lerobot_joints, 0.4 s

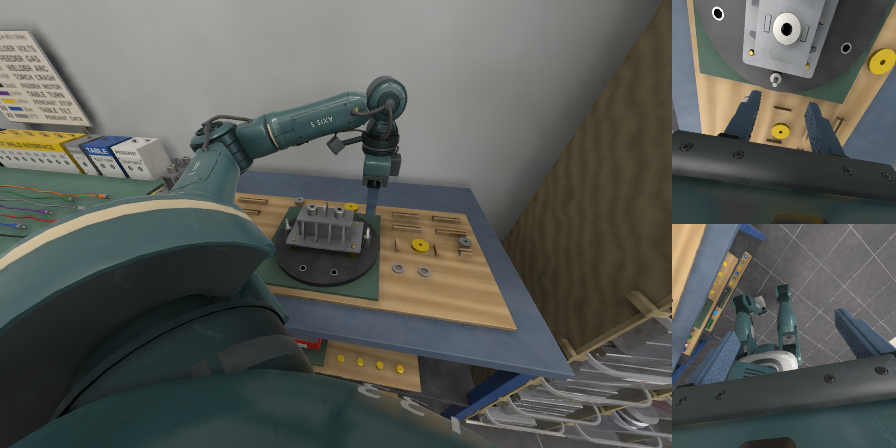R joints 124 46 -74 112 -49 115 -101, 303 -180 343, 0 0 -100, 0 -100 0, 110. L joints 88 66 -72 107 -85 106 -9, 420 328 152, -2 0 -100, 77 64 -1, 52. Torso joints 353. Base. Head 49 40. Camera 85 64 440, 50 58 -64, 76 -66 0
{"right_j1.pos": 124.0, "right_j2.pos": 45.7, "right_j3.pos": -73.7, "right_j4.pos": 111.6, "right_j5.pos": -49.3, "right_j6.pos": 115.5, "right_j7.pos": -100.9, "right_grip.pos": 100, "left_j1.pos": 87.9, "left_j2.pos": 66.1, "left_j3.pos": -72.2, "left_j4.pos": 107.0, "left_j5.pos": -85.3, "left_j6.pos": 106.1, "left_j7.pos": -8.9, "left_grip.pos": 47, "t1.pos": 352.6, "forward.pos": 0.0, "left.pos": 0.0, "turn_left.pos": 0.0, "pan.pos": 49.1, "tilt.pos": 39.9}

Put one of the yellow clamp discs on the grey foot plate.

{"right_j1.pos": 124.0, "right_j2.pos": 45.6, "right_j3.pos": -73.7, "right_j4.pos": 111.5, "right_j5.pos": -49.2, "right_j6.pos": 115.5, "right_j7.pos": -100.9, "right_grip.pos": 100, "left_j1.pos": 86.0, "left_j2.pos": 48.0, "left_j3.pos": -78.0, "left_j4.pos": 90.7, "left_j5.pos": -91.8, "left_j6.pos": 99.2, "left_j7.pos": -8.2, "left_grip.pos": 56, "t1.pos": 351.9, "forward.pos": 0.0, "left.pos": 0.0, "turn_left.pos": 0.0, "pan.pos": 49.0, "tilt.pos": 39.9}
